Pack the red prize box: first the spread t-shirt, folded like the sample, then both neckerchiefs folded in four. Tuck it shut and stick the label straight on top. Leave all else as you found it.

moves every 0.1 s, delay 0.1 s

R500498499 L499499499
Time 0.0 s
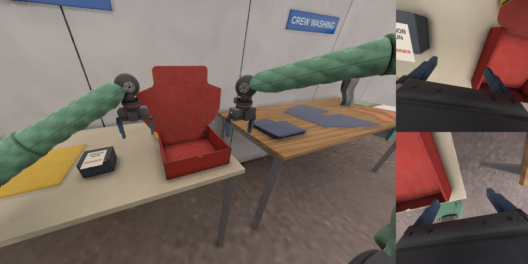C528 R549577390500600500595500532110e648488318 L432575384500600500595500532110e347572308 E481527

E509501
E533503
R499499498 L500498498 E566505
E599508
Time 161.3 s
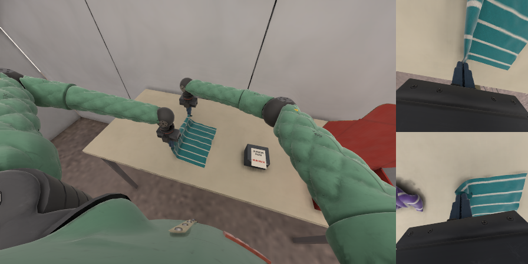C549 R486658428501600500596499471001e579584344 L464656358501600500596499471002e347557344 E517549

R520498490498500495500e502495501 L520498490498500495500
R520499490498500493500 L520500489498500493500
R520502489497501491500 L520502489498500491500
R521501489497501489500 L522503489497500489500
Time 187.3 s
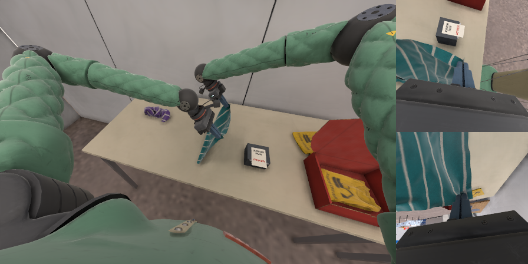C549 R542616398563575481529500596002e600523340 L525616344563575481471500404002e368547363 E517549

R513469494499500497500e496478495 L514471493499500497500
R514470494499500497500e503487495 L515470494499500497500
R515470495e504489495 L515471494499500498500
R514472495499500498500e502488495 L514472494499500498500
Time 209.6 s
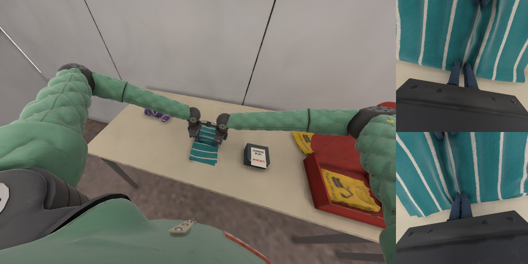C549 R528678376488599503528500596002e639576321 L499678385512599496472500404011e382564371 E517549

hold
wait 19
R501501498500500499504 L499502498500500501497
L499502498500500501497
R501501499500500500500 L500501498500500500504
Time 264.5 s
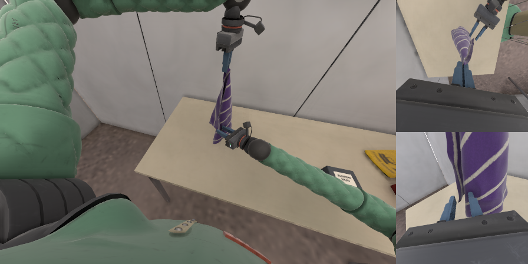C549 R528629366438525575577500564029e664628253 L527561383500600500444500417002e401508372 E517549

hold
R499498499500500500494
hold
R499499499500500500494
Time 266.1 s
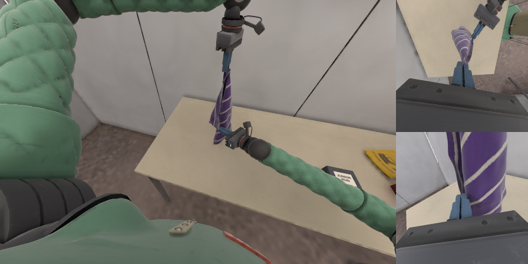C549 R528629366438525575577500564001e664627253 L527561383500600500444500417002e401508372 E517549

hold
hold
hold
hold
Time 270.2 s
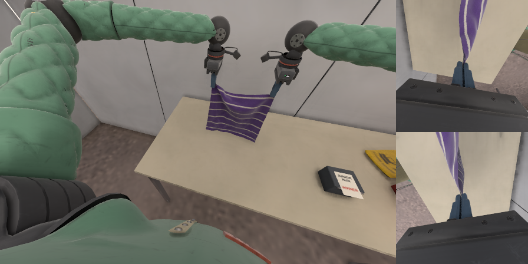C549 R584587379500600500529500596001e670528286 L518587399500600500470500404002e394520373 E517549

hold
hold
hold
hold
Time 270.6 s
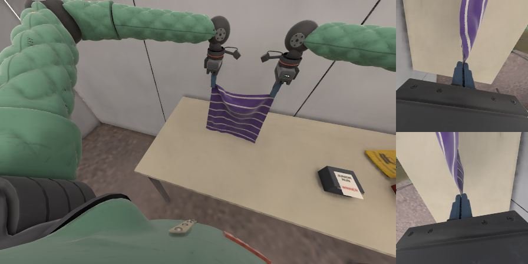C549 R583587379500600500530500596001e670528286 L518587399500600500470500404002e394520373 E517549

L500498499
hold
hold
hold
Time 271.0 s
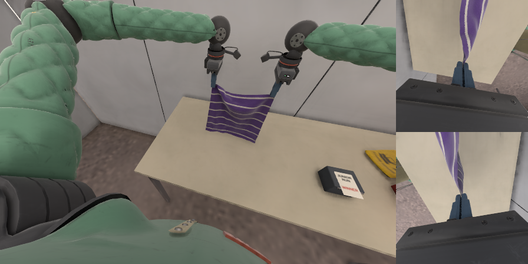C549 R583587379500600500530500596001e670528286 L519587399500600500470500404002e395520373 E517549

hold
hold
hold
hold
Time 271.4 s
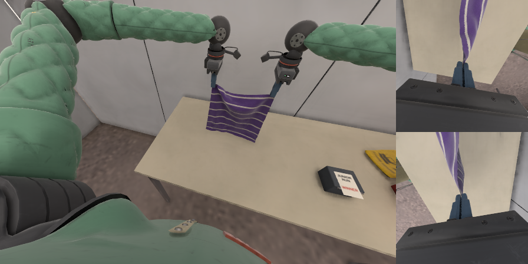C549 R583587379500600500530500596001e670528286 L519587399500600500470500404002e394520373 E517549

hold
R501500501502500499500 L500502501502500499500
R503502503504500499500 L500506504504500499500
R505503505507500498500 L499511507507500498500e502505502
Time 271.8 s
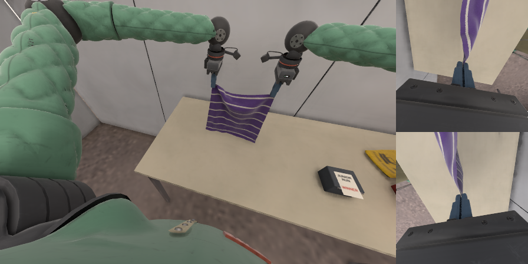C549 R584588379501600502530498595001e670528286 L519588400501600502470503405002e394520373 E517549

R507504507509500497500 L499514509509500497500e501507502
R507507506511500497500 L498517508510500497500e499510502
R506510503511500497500 L498519506511500496500e499511502
R502513496509500497500 L497519498510500497500
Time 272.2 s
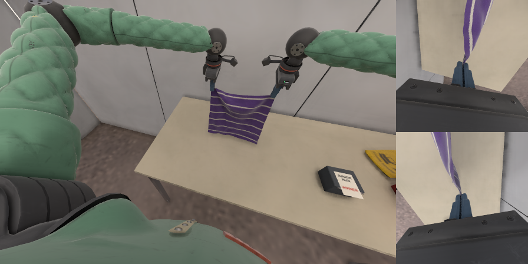C549 R587590382504599514529485594001e672529283 L518594403504599514471514405002e392522373 E517549

R498517490507500498500 L496520490507499498500
R496520486506500498500 L495520486506500498500
R495520484505500498500e503510498 L495519484505500498500
R494518483503499499500e502509499 L495519483503500499500
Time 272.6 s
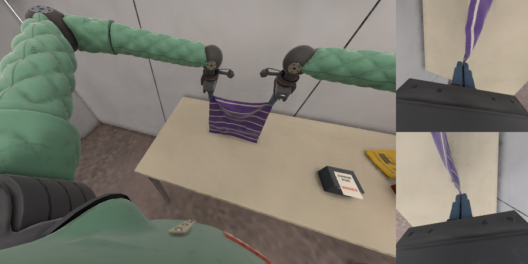C549 R586599378508596526529473592001e675533280 L517605400508596526472528408002e389526372 E517549

R494516483e502509499 L495517483
R495517482501500500500 L494516482
R495517481 L494517480e500509502
R494516480 L494517481
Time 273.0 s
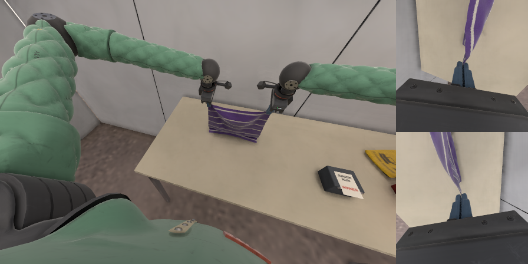C549 R584607371509595529528470591001e677536277 L514613393509596528472529409002e387530372 E517549

R493517480 L494517480
R493518480 L494517480
R494517481 L494517481
R494516481 L494517480
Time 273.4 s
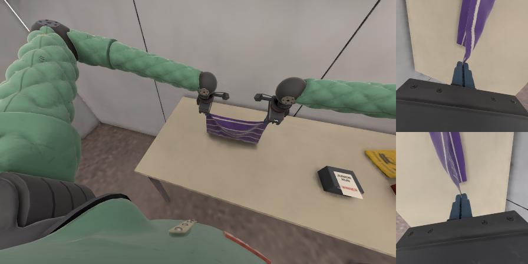C549 R582616363509595529528470591001e678540276 L512621385509596528472529409002e386533373 E517549

R494516480499500500500 L494517480e501510502
R494517479498500500500e500508503 L493517479498500500500e501509501
R493516479497500501500 L493515479497500501500
R493514480496500502500 L493515479496500502500
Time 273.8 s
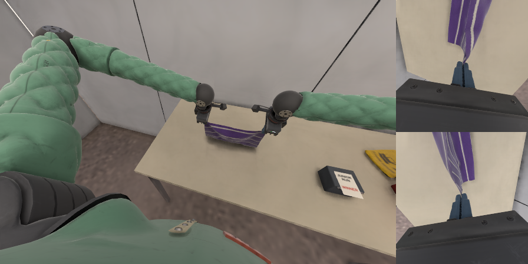C549 R579622355509596527528472592001e679544275 L510628377509596527472528408002e385537373 E517549

R493516478495500501500 L494516479495500501500
R493516478495500501500 L494515479495500501500
R493516478495500502500 L493516477495500502500
R493515478495500502500 L493515477495500502500
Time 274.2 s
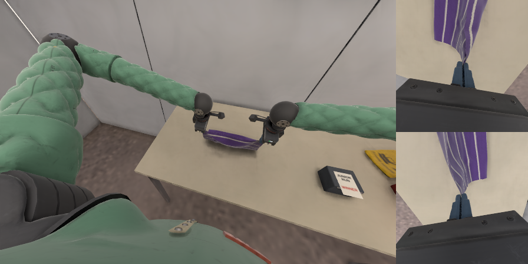C549 R576631346506598520529479593001e679548274 L507636367506598519471520406002e385542373 E517549

R493515477494500501500e500507504 L493515478494500501500e503510501
R493514477493500502500e498506504 L493514478493500502500e503509502
R492514477492500503500 L492514477492500502500e505508502
R493512479492500502500 L493513478493500502500e503508502
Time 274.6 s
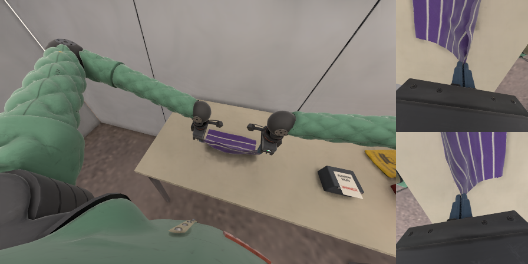C549 R573638336503599510530489595001e680551274 L504644358503599510471511405002e385546374 E517549

R494511481493500502500 L494511481493500502500e503511501
R496508486495500502500 L496507486494500502500e503509502
R497503490496500501500 L497503490496500501500
hold
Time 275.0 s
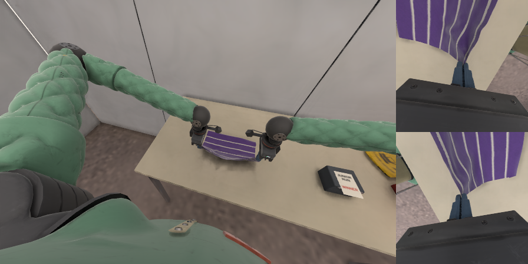C549 R571643329500600501530499595001e680555274 L502648351501600501471501404002e386550374 E517549

R498502497 L498502497
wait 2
L500499499
hold
R500499499
R501499498 L500499499
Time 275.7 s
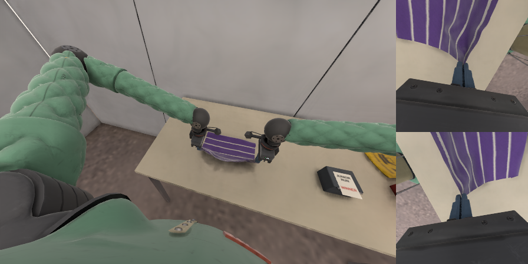C549 R571644328500600500530500595001e679555275 L501650350501600500471500404002e386550374 E517549

hold
hold
hold
R500495503 L501496502
